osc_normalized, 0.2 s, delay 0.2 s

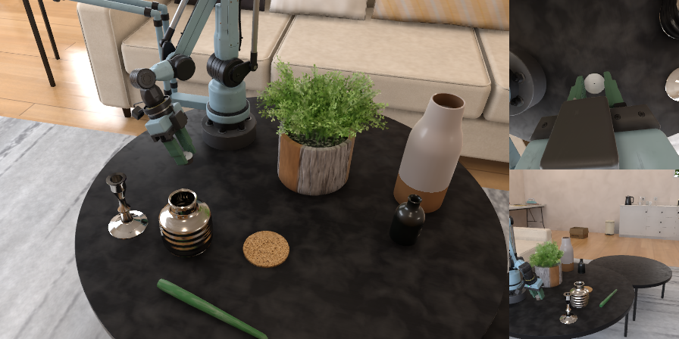R 203 -50 487, 4 40 -91, 100 -10 0, 36. Camera 1006 341 1159, -75 -20 -63, -25 97 0

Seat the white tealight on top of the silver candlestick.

[0.151, -0.051, 0.127, 0.000, 0.000, -0.037, 0.44]
